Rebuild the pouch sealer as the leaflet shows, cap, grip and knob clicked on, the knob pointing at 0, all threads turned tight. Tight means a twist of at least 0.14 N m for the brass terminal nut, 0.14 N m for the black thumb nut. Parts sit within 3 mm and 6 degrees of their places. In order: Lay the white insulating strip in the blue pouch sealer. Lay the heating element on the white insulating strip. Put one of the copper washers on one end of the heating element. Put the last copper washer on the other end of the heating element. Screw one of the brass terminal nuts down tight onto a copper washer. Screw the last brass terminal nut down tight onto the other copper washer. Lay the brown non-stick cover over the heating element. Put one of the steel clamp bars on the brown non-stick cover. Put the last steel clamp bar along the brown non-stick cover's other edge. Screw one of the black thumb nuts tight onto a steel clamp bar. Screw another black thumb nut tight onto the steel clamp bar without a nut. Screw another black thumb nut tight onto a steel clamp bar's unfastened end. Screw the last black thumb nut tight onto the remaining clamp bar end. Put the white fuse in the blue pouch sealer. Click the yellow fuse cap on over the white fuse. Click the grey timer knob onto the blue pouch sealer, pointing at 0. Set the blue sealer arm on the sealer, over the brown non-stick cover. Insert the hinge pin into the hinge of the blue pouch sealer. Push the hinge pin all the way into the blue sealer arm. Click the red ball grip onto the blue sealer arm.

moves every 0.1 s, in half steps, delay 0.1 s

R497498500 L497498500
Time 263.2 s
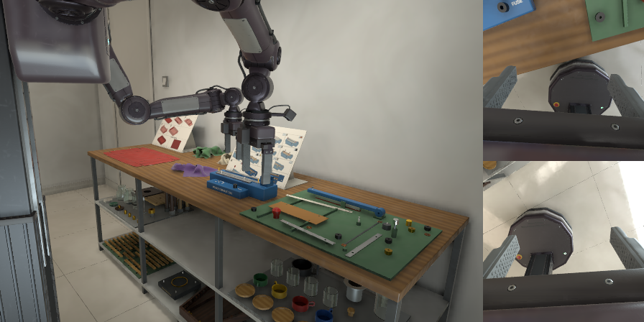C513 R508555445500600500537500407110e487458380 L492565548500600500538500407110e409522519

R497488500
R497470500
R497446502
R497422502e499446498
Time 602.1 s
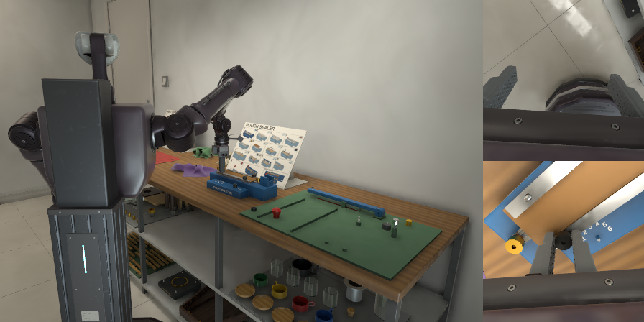C513 R477600615500600500502500400020e496498547 L339649618500600500600500507110e341604531

R499498498500602500500
R499498498500604500500e515526507
R499498498502604499500
R499498498500602500500
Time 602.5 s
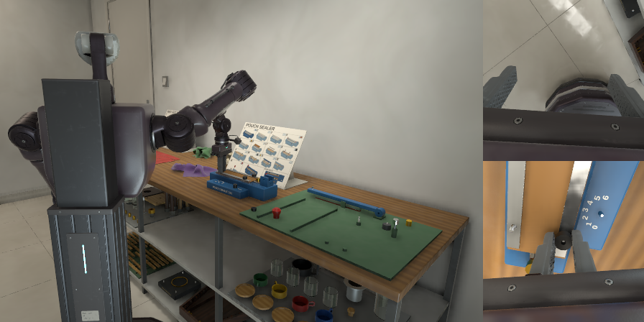C513 R477600615500600500438500421020e499502548 L339649618500600500600500507110e341604531

R499498498500602500500
R499498498502604499500e509522506
R499498498502604499500
R499498498500604500500e496504505
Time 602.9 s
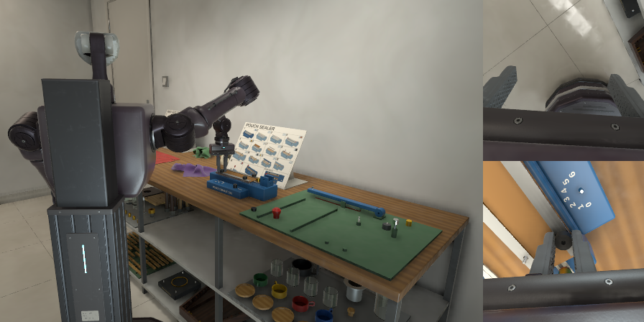C513 R477600615500600500400500498020e502506548 L339649618500600500600500507110e341604531

R499498498500602500500
R499498498502602499500e495498506
R499498498500604500500
R499498498500604500500e493498508
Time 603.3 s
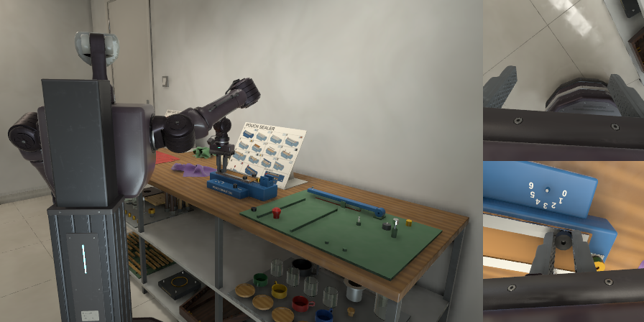C513 R477600615500600500421500561020e502506548 L339649618500600500600500507110e341604531

R499498498499604498500
R499498498499604498500e495500506
R499496498500602500500e494496505
R499496498500602500500
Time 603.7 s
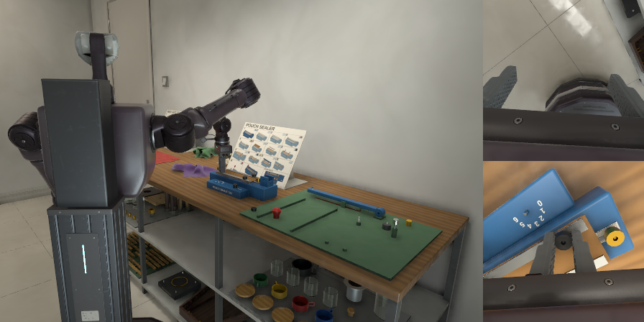C513 R477600615500600500488500599020e502506548 L339649618500600500600500507110e341604531

R499496498500604500500e495498506
R499496498500604500500
R498496497500604500500e495500506
R498496497500604500500
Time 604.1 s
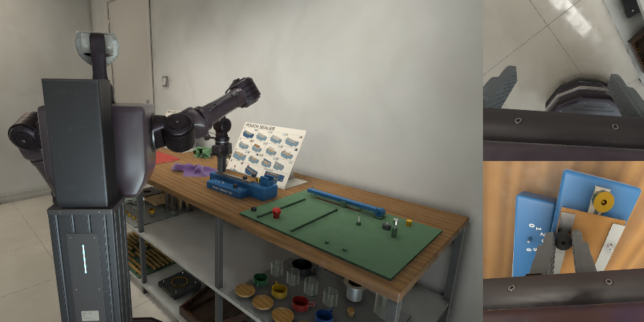C513 R477600615500600500562500579020e502506548 L339649618500600500600500507110e341604531

R498496497500602500500e495500506
R498496497500602500500e492496506
R498496497500604500500
R498496497500604500500e493498508
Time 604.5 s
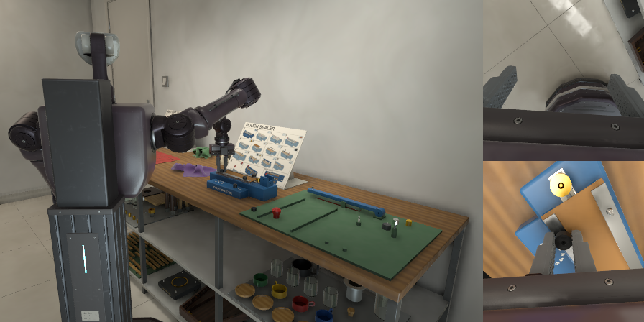C513 R477600615500600500599500512020e502507547 L339649618500600500600500507110e341605531

R498496497500602500500
R498496497500580500500
R498496497500538500500
R498496497500510500500
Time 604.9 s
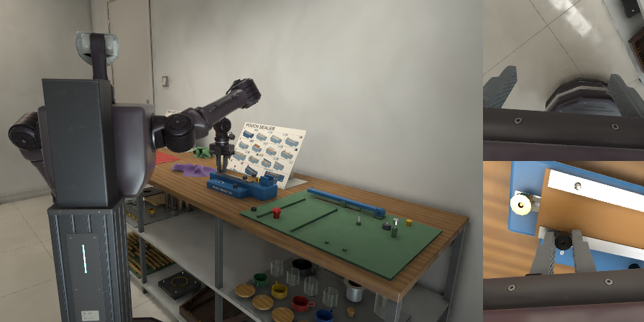C513 R477600615500600500586500449020e502507547 L339649618500600500600500507110e341604531

hold
hold
R498496497500500500510
R498496497500500500506
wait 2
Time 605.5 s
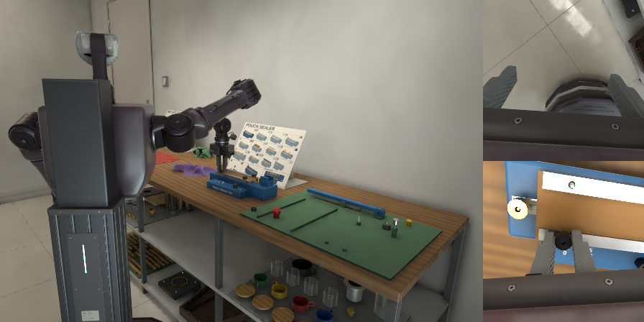C513 R477600615500600500586500448020e502507547 L339649618500600500600500507110e341604531

hold
hold
R499500498500476500500
R499500498499434498500
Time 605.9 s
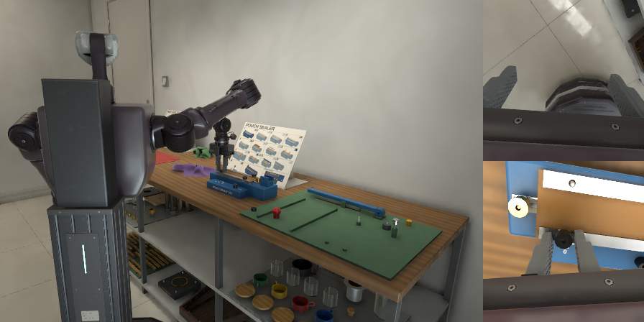C513 R477600615500600500589500455026e502507548 L339649618500600500600500507110e341604531

R499498498500406500500
R499496498500398500500
R500496497500396500500
R500498497500396500500
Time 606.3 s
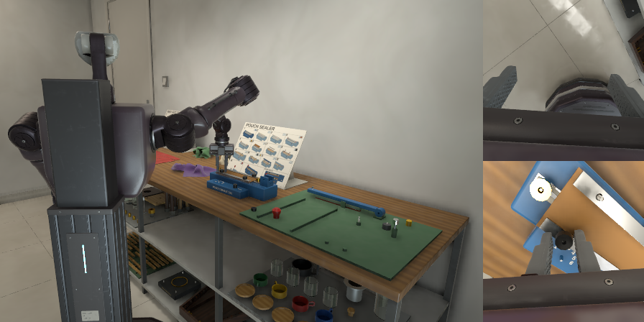C513 R477599615500600500596500528026e499503548 L339649618500600500600500507110e341604531

R499498498500398500500
R499498498500398500500
R499498498502396499500e486488505
R498498497502396499500e494498505
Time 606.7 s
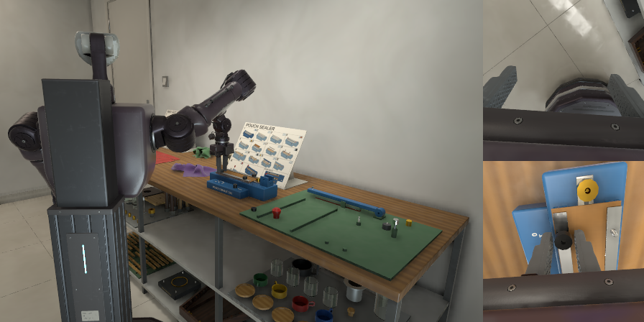C513 R477600615500600500557500582026e497499547 L339649618500600500600500507110e341604531

R498498497500398500500e499506506
R499498498500398500500
R499498498500396500500e495500506
R498496497500396500500e498504507
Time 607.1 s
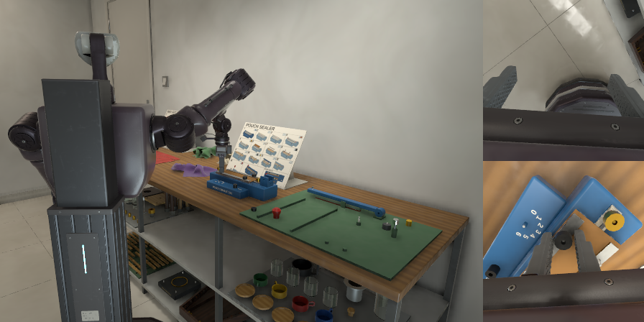C513 R477600615500600500482500598026e496498547 L339649618500600500600500507110e341605531

R500498497500398500500e502506503
R499498498500398500500
R499498498500396500500e495502506
R496496498500396500500e501506504
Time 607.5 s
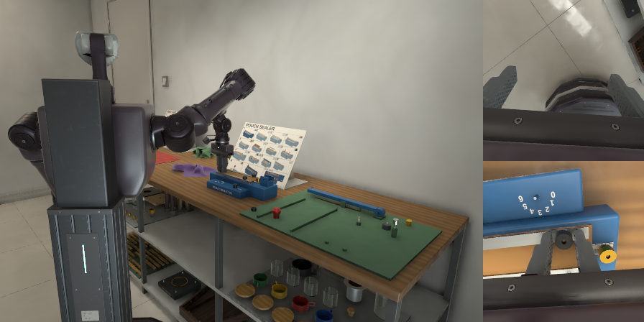C513 R477600615500600500418500557026e496498548 L339649618500600500600500507110e341605531

R498498497500398500500e499504506
R499498498500398500500e496500505
R499498498500396500500e496500505
R499498498500396500500e496500505
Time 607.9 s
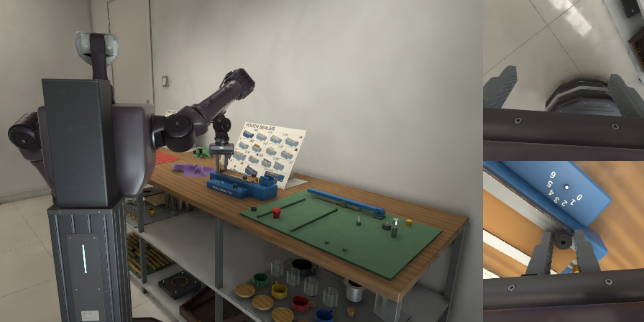C513 R477599615500600500402500483026e497499548 L339649618500600500600500507110e341604531

R498498497500396500500e495500504
R498498497500396500500e498504504
R499498498500398500500
R499498498500398500500e496500505
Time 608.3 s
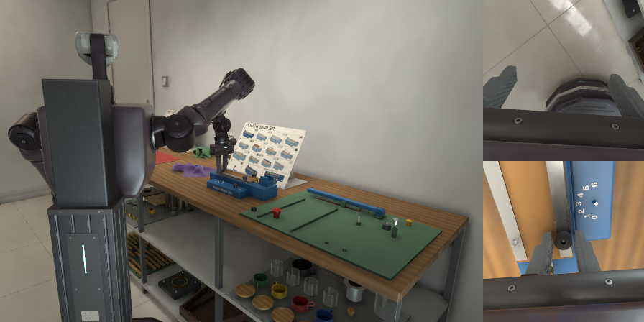C513 R477600615500600500451500413026e496498548 L339649618500600500600500507110e341605531

R498498497500396500500e498502504
R498498497500398500500
R499498498500422500500
R499496498500462500500
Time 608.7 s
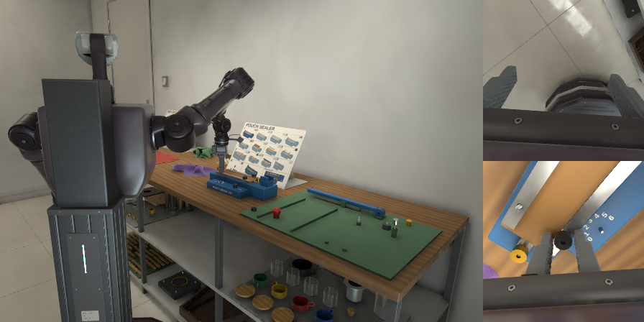C513 R477600615500600500515500401026e494496547 L339649618500600500600500507110e341605531

R499498498500490500500
hold
hold
hold
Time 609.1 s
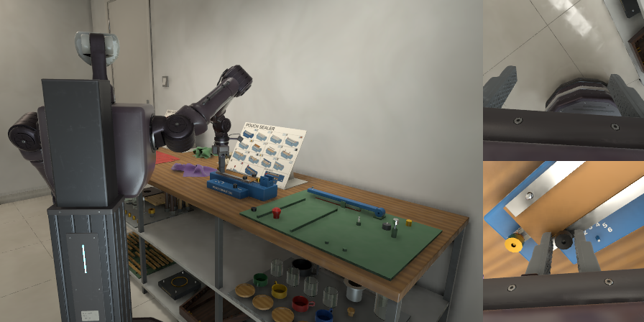C513 R477600615500600500525500403026e494496547 L339649618500600500600500507110e341605531

R498498497500500500475
hold
hold
hold
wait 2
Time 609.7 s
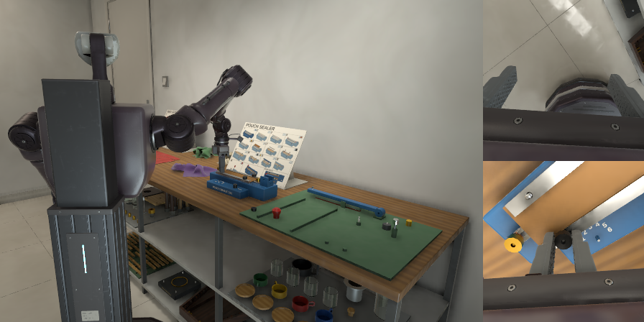C513 R477600615500600500525500403020e494496547 L339649618500600500600500507110e341605531

R499496498500508500500
R499496498500544500500
R499496498502582499500
R499496498502600499500e516526505
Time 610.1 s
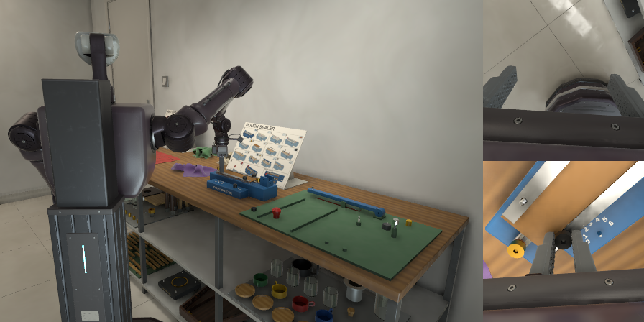C513 R477600615500600500493500400020e496498547 L339649618500600500600500507110e341605531

R499496498500604500500
R499496498500604500500
R499496498502602499500
R499496498502602499500
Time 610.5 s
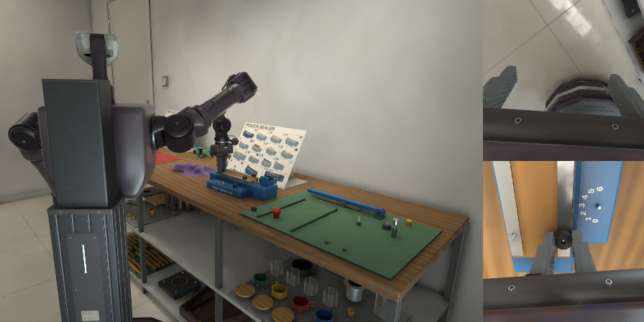C513 R477600615500600500424500435020e499503548 L339649618500600500600500507110e341605531

R499496498500604500500e512524506
R498496497500604500500
R498496497502602499500e501506504
R498496497502602499500
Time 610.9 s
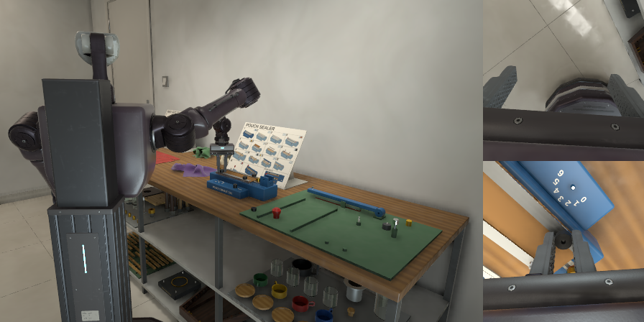C513 R477600615500600500400500507020e502506548 L339649618500600500600500507110e341604531

R498496497500604500500e495500506
R498496497500604500500
R498496497500602500500e496500505
R498496497500604500500e492494506
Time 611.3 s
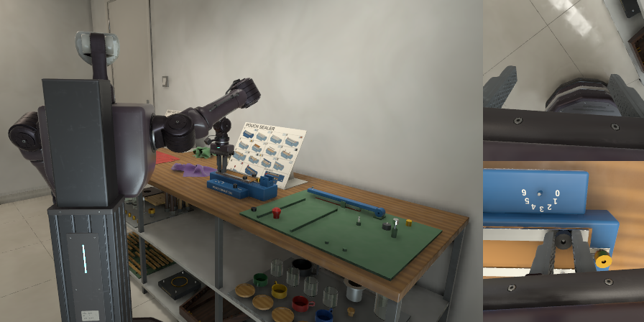C513 R477600615500600500442500582020e502506548 L339649618500600500600500507110e341604531

R498496497500604500500
R498496497500602500500e495500504
R498496497500604500500
R498496497500604500500e496500505
